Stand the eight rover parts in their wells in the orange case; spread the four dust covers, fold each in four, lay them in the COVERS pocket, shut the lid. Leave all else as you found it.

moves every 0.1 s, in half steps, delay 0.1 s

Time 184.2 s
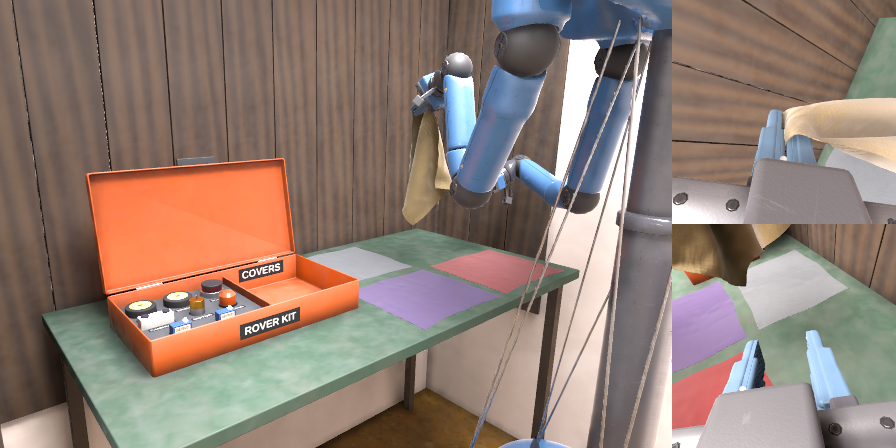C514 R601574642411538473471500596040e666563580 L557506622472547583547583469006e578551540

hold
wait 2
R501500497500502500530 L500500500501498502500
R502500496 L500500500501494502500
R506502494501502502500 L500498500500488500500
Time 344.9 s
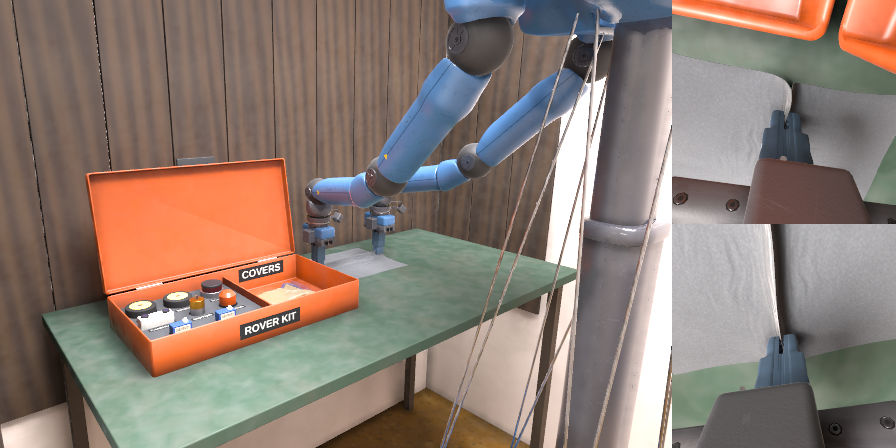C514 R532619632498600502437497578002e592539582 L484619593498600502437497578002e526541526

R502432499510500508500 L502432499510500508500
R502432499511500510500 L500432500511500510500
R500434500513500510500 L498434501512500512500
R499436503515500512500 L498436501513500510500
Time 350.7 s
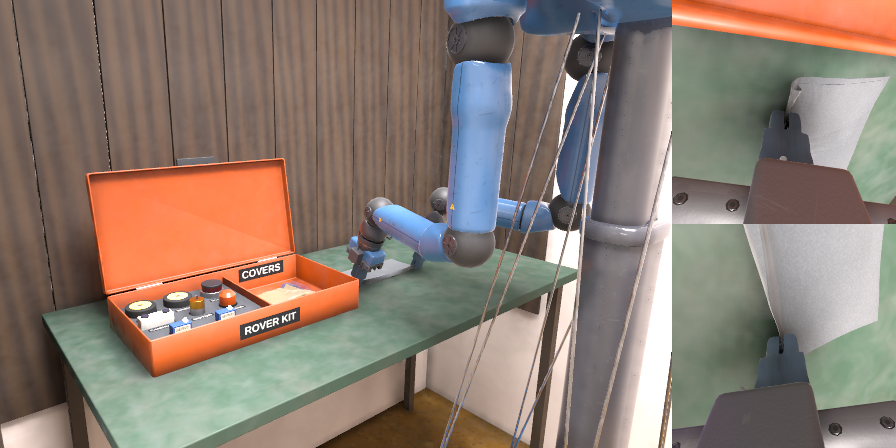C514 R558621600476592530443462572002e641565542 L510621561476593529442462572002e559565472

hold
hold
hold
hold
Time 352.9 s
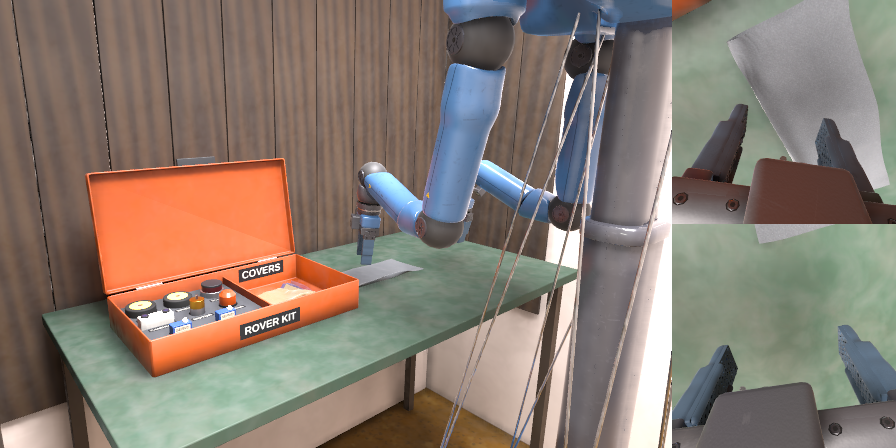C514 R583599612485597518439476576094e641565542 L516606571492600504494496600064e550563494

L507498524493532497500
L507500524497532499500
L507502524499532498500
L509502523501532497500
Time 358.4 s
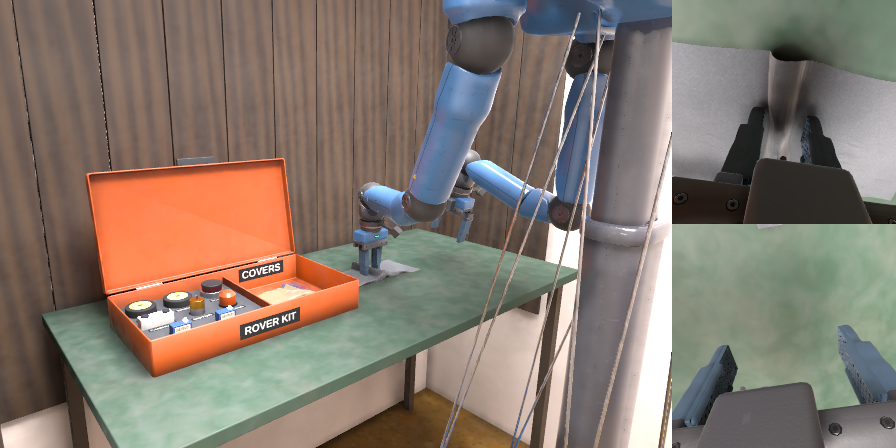C514 R583599612485597518439476576094e641565542 L522624592499600501578500563036e546554516

L501502497500500500497
hold
L500502500500500500497
hold
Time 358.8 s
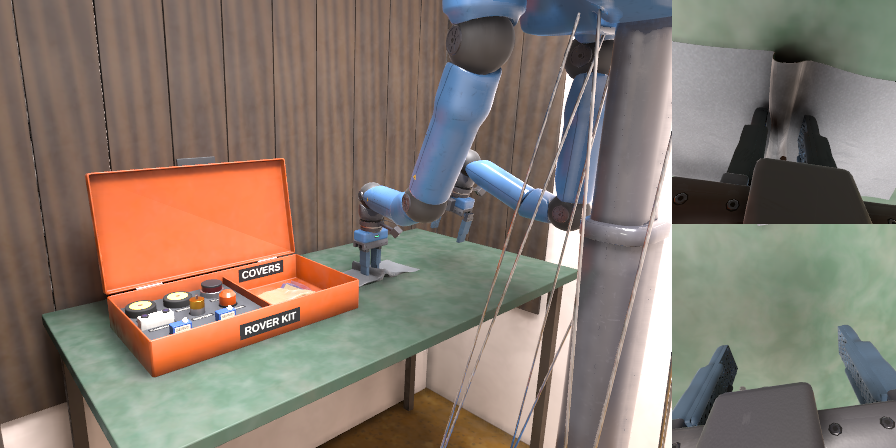C514 R583599612485597518439476576094e641565542 L522624592499600501578500563030e546554515

L500502500500500500497
hold
L500502500500500500497
hold
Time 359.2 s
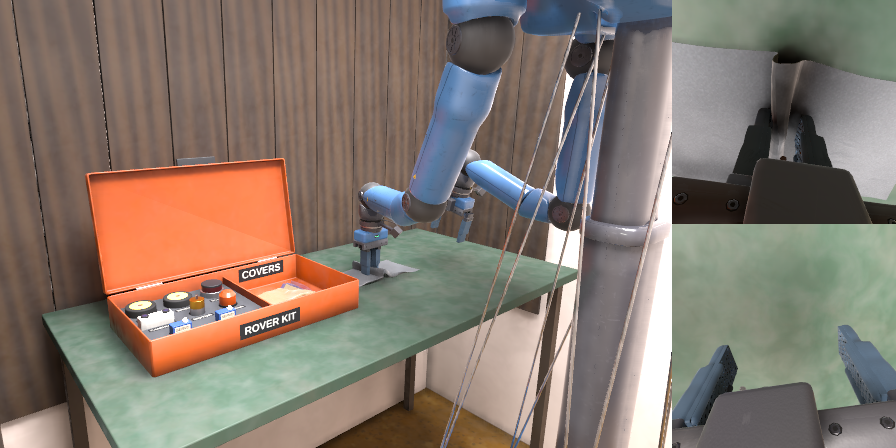C514 R583599612485597518439476576094e641565542 L522624592499600501578500563025e546554516

L500502500500500500497
hold
L500502500500500500497
hold
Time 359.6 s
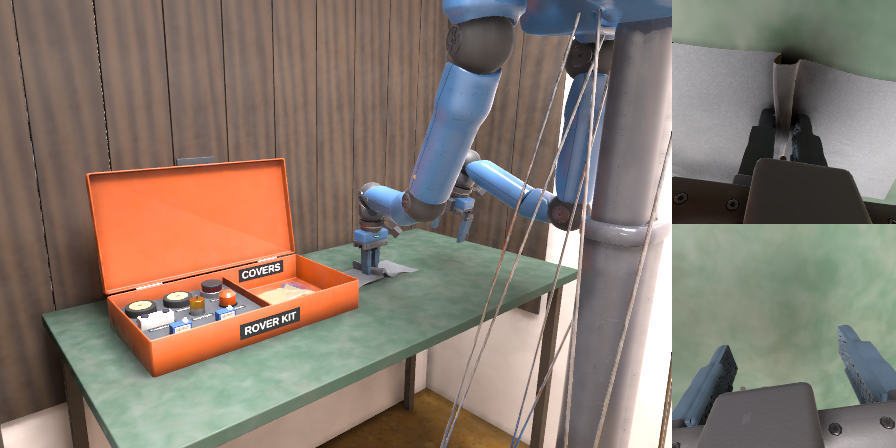C514 R583599612485597518439476576094e641565542 L522624592499600501578500563019e546554516

L499502498500500500497
hold
L502502499500500500497
hold
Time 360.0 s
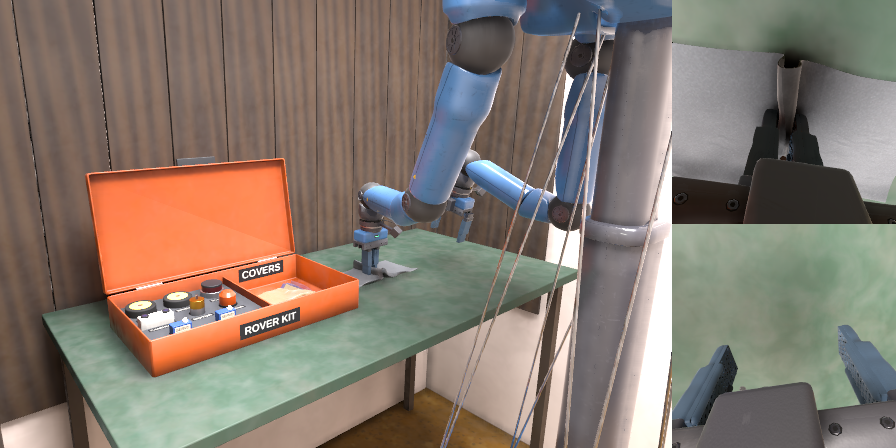C514 R583599612485597518439476576094e641565542 L522624592499600501578500563014e546554516

L500502500500500500497
hold
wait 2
L499502498500500500494
L499502498500500500494
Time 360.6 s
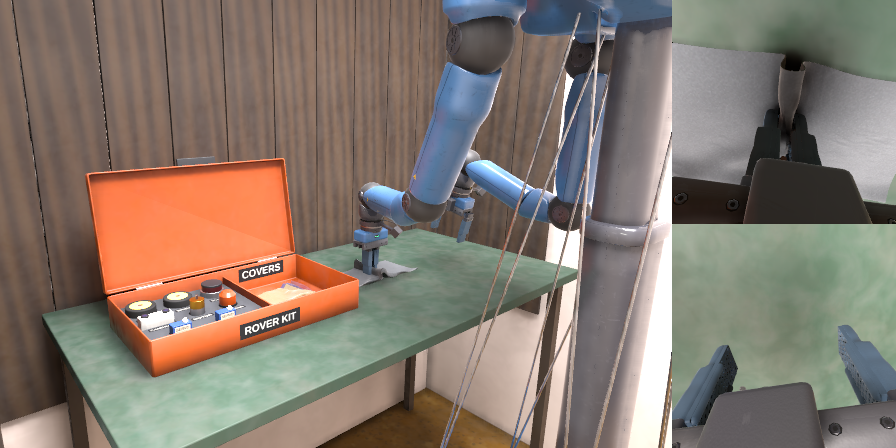C514 R583599612485597518439476576094e641565542 L522623592499600501578500563011e546554516

L501502497497500499495
L502500499497500499495
L500488500500500500495
L499470498
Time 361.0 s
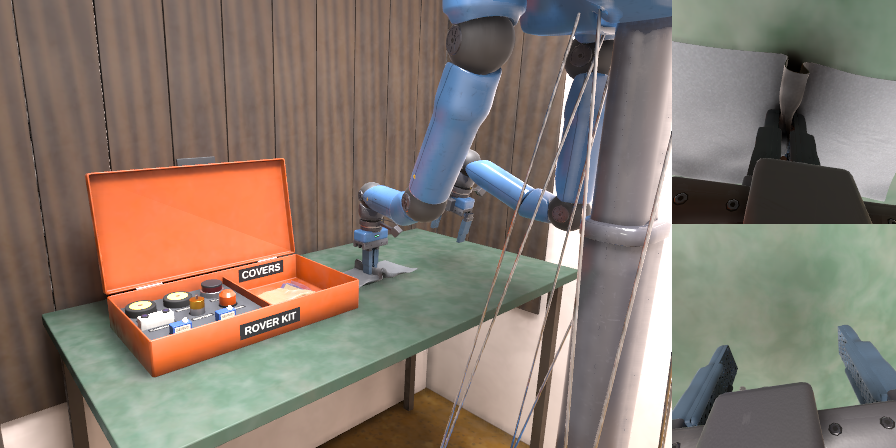C514 R583599612485597518439476576094e641565542 L523623592500600500578500563010e545554516

L499446498
L500428500
L500420500497500499500
L500418500499500498500
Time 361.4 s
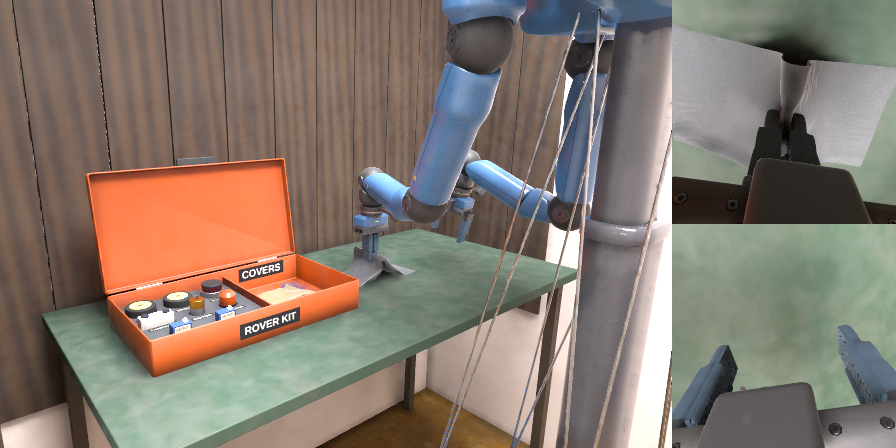C514 R583599612485597518439476576094e641565542 L522610592500600501578500563010e546555515

L498418501511492498500
L498418501522484498500
L496420498528480499500
L492424495528478499500
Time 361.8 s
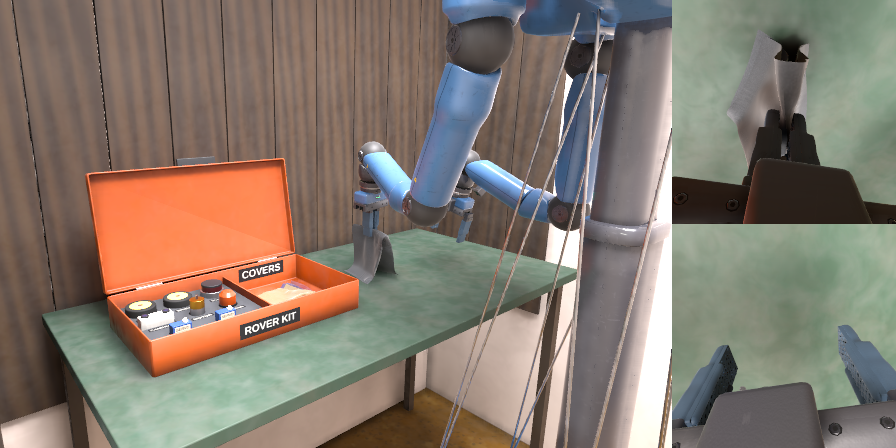C514 R583599612485597518439476576094e641565542 L522592592500599512573492568010e546556513

L489438493522474498500
L485452491518472496500
L482462490516470495500
L481466488516470495500
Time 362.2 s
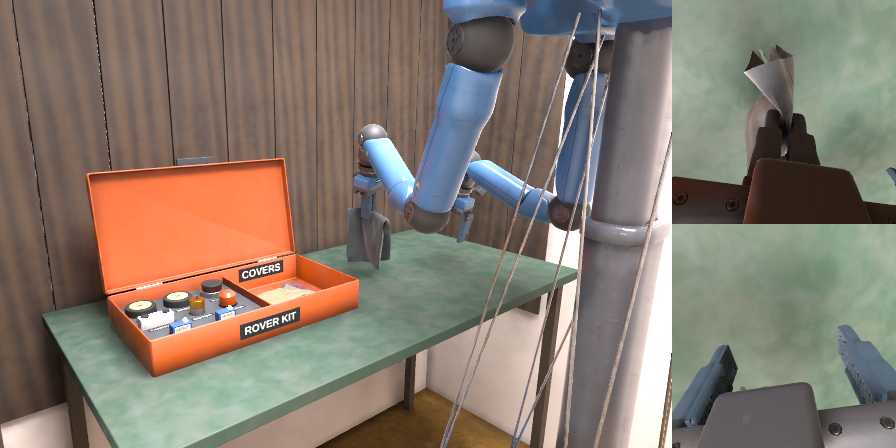C514 R583599612485597518439476576094e641565542 L519579590498596528558478579010e546558507

L480468487515470493500
L478468483513468494500
L478468483513468494500
L476470484513470494500
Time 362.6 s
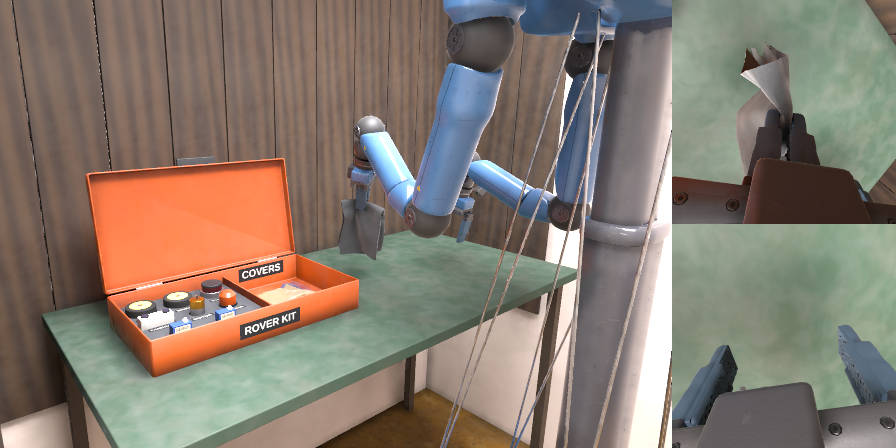C514 R583599612485597518439476576094e641565542 L514572587494592538536467587010e545559503

L473474483513470494500
L472476482516468495500
L466476479514468496500
L460476473510468494500
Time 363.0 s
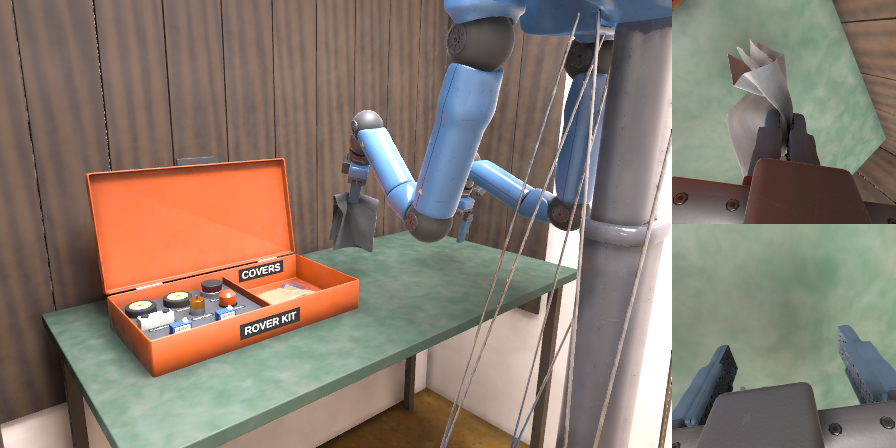C514 R583599612485597518439476576094e641565542 L508566583488588546513456589010e545561499

L444478466509468492500
L433484459506468491500
L426488456505468492500
L424492457503468493500
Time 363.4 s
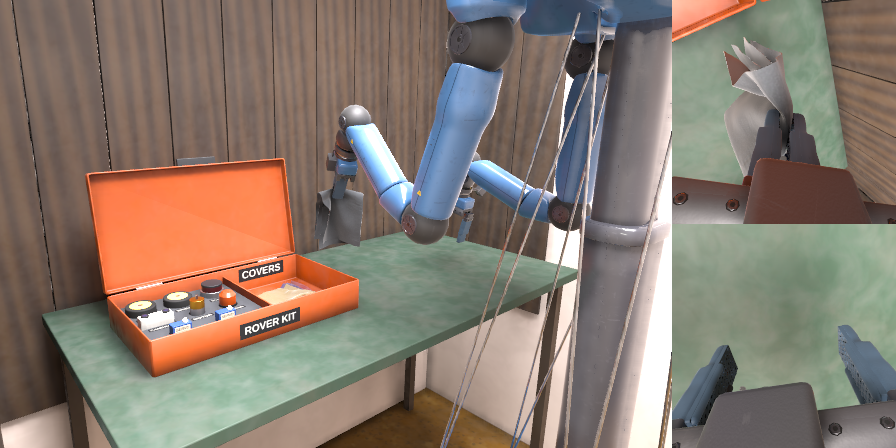C514 R583599612485597518439476576094e641565542 L495562575482586547488450586010e543561496

L424496457505468492500
L427498458505468492500
L425500459503470493500
L424504460503472493500
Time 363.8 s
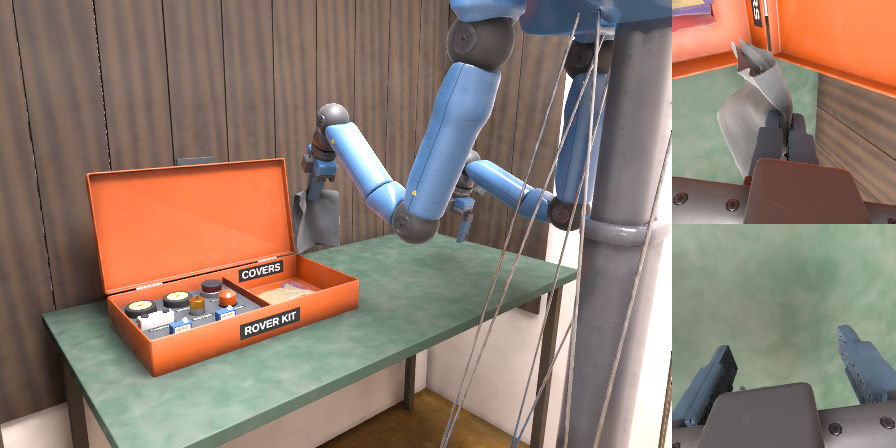C514 R583599612485597518439476576094e641565542 L478561565476586545464449578009e537560495

L423510463500478496500
L424516465496484498500
L428518467496488498500
L436520472496490498500
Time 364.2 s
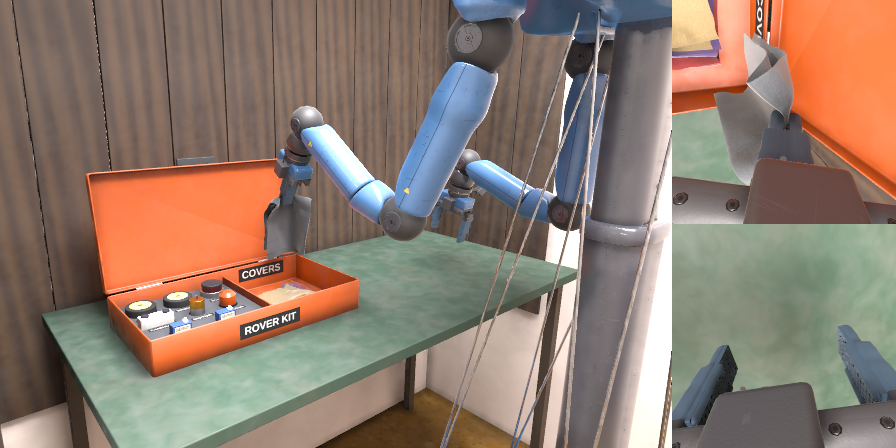C514 R583599612485597518439476576094e641565542 L461564557473587541451451572003e531559495

L446518477497490499500
L455514481497492499500
L467508485497494499500
L479506489498496501500
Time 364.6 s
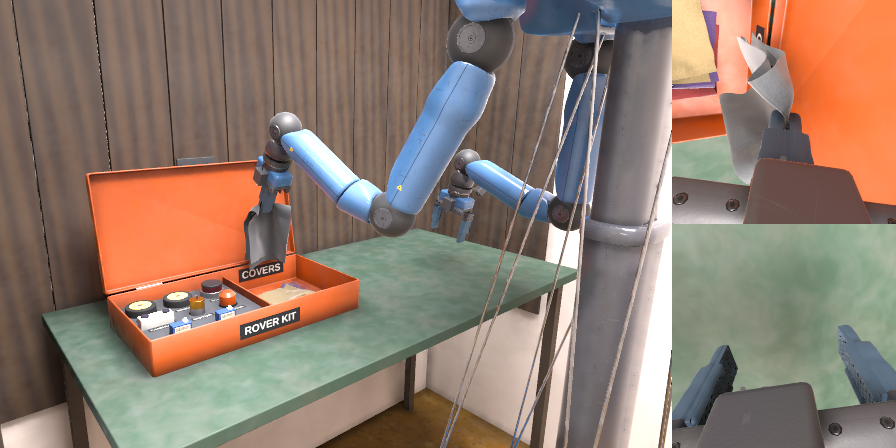C514 R583599612485597518439476576094e641565542 L450567552472589537445454570003e525557494

L490504495
hold
hold
hold
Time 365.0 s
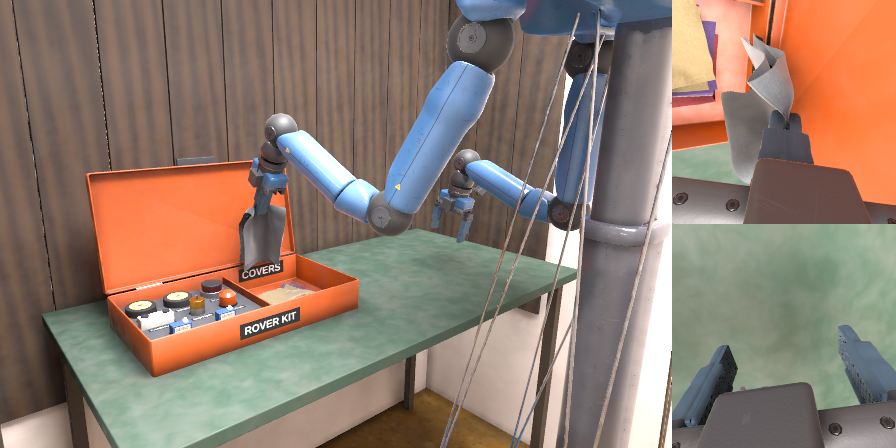C514 R583599612485597518439476576094e641565542 L448568551471589536445454569003e524556494

hold
hold
hold
hold
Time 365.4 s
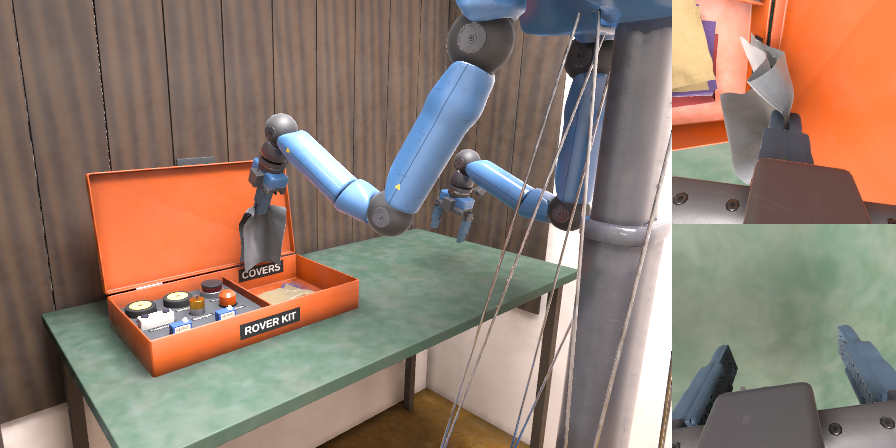C514 R583599612485597518439476576094e641565542 L448568551471589536445454569003e524556494

hold
hold
hold
hold
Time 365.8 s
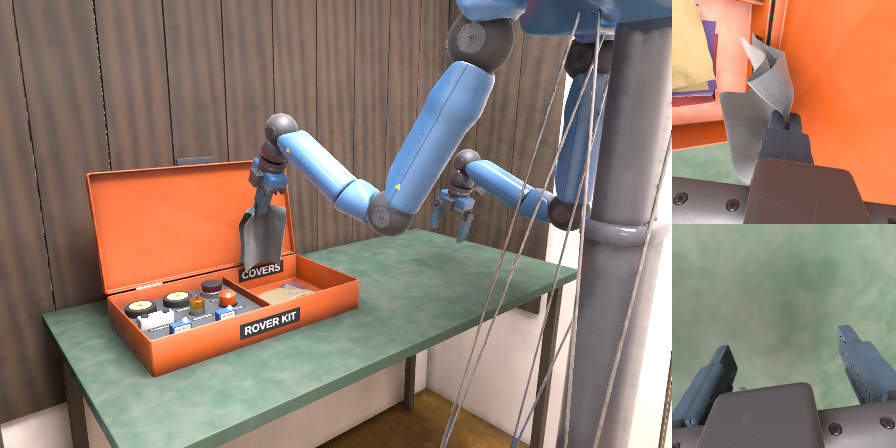C514 R583599612485597518439476576094e641565542 L448568551471589536445454569003e524556494

hold
L500502500
L502514499501500502500
L505528497504500502500
L506542494505500504500
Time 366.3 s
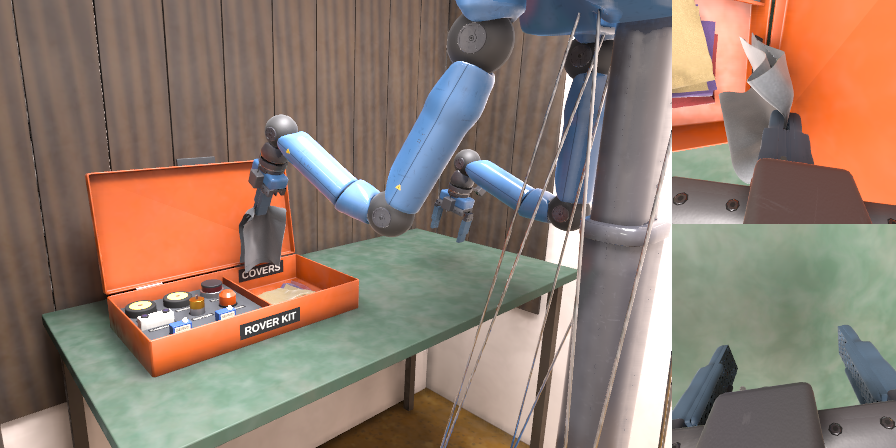C514 R583599612485597518439476576094e641565542 L448570551470588536445453569003e525557494

L507550493505500504500
L509554492507500503500
L512550488507500503500
L520538476504498502500
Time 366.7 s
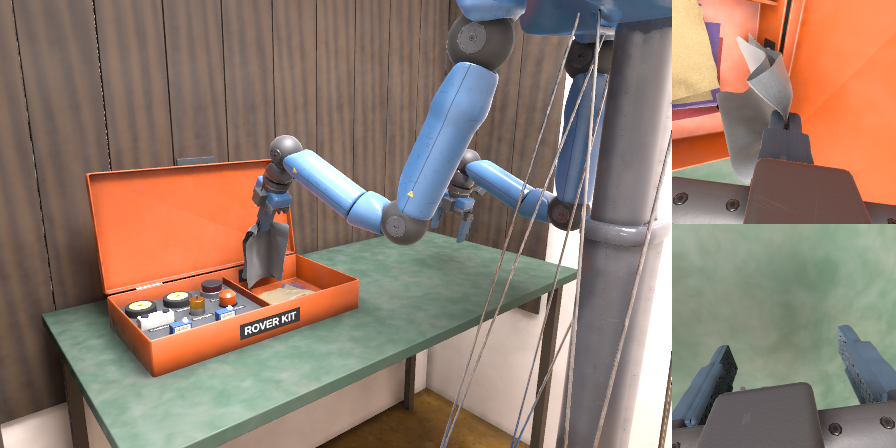C514 R583599612485597518439476576094e641565542 L449580550468586540446449567003e532560489

L530524465
L535516457501500502500
L537514456
L535516457
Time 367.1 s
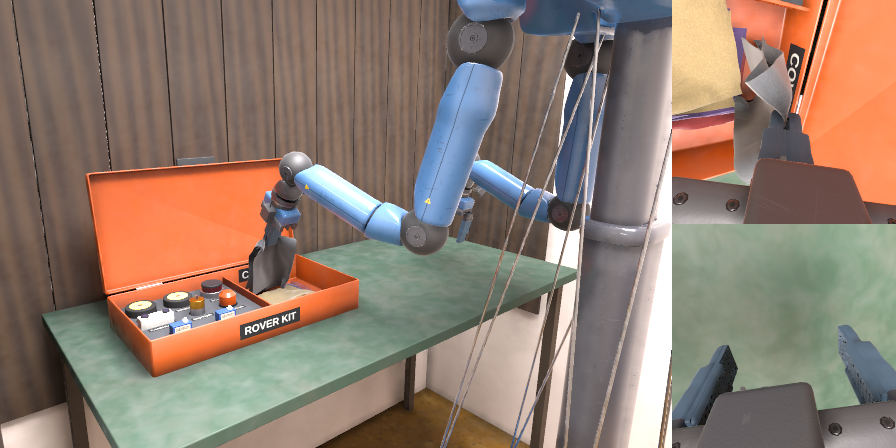C514 R583599612485597518439476576094e641565542 L455587543467585542447447566003e541563483

L533522458497500499500
L532526461496500498500
L531530462
L529534463
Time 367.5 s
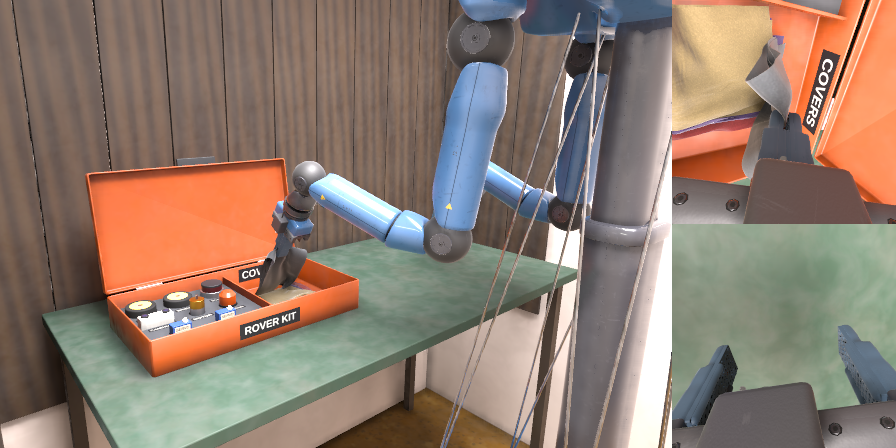C514 R583599612485597518439476576094e641565542 L463591534467585540446448566003e551565477

L527536467
L526540470
L523544472
L519542477
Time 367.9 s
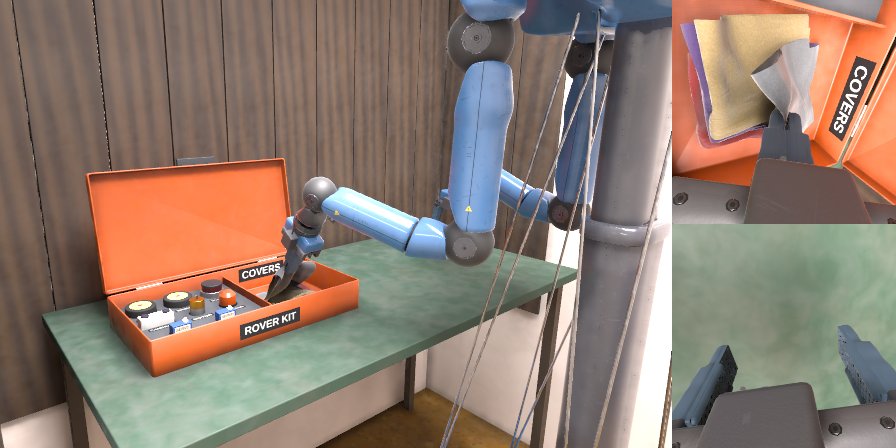C514 R583599612485597518439476576094e641565542 L469600526468586540446448567003e560565473

L515538482
L510530487
L508520490
L504510495
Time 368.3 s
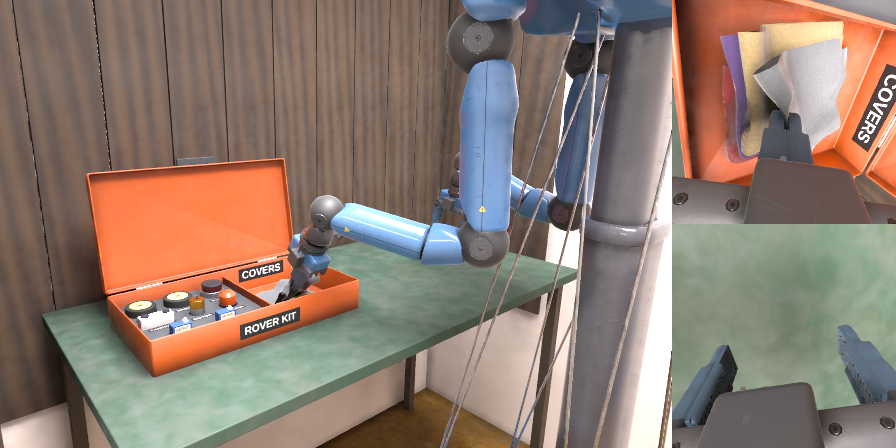C514 R583599612485597518439476576094e641565542 L472608522467586540446448567003e566565471

hold
hold
hold
hold
L505498492500500500525
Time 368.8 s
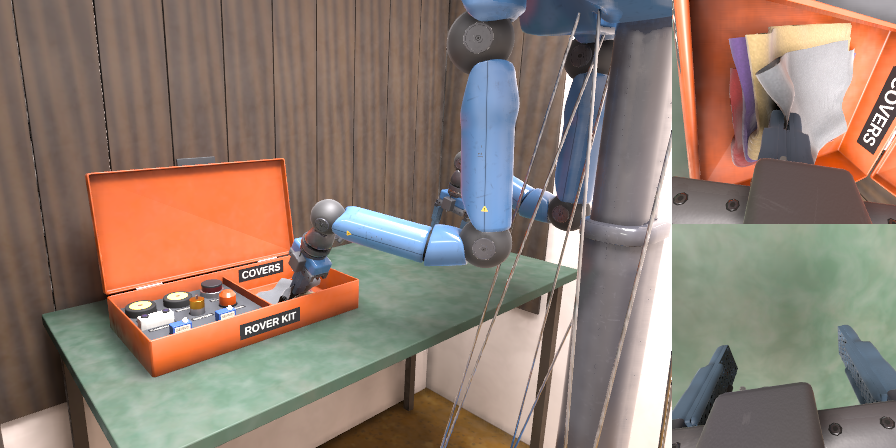C514 R583599612485597518439476576094e641565542 L473609521468586540446448567003e567565470

L510496487
L513496483
L512498485
L506498491
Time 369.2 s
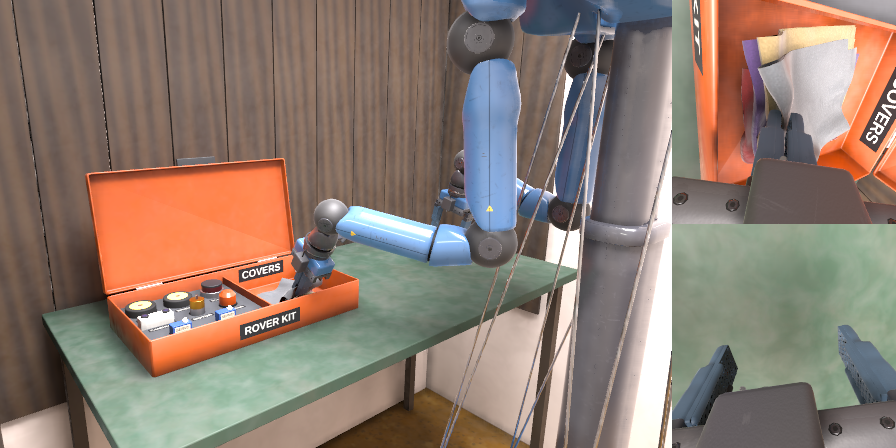C514 R583599612485597518439476576094e641565542 L475609519468586540446448567014e569565470

hold
hold
hold
hold
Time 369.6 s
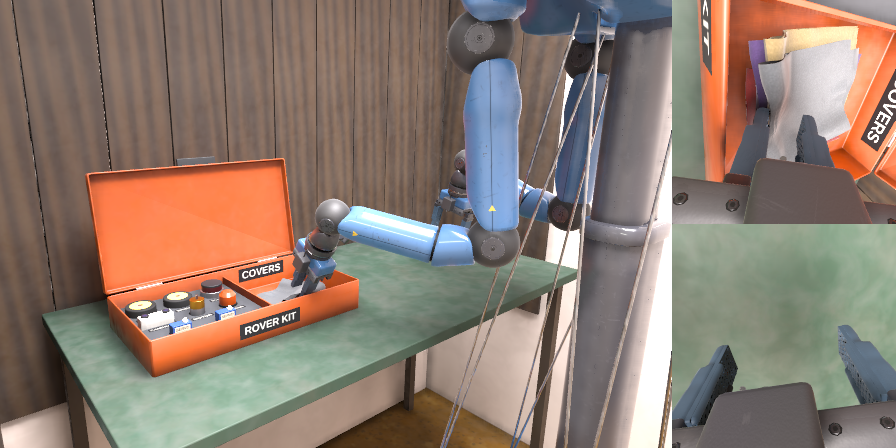C514 R583599612485597518439476576094e641565542 L475609518468586540446448567028e570565470

L504486495
L510470489
L513452483
L510436482
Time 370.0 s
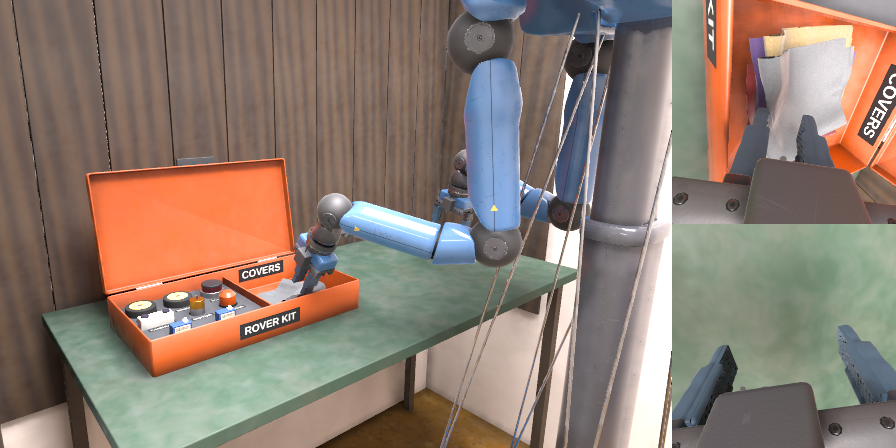C514 R583599612485597518439476576094e641565542 L476604516468586540446448567028e571564470

L492422495508502505500
L471414511513502510500
L460412520515500512500
L454414524516500511500
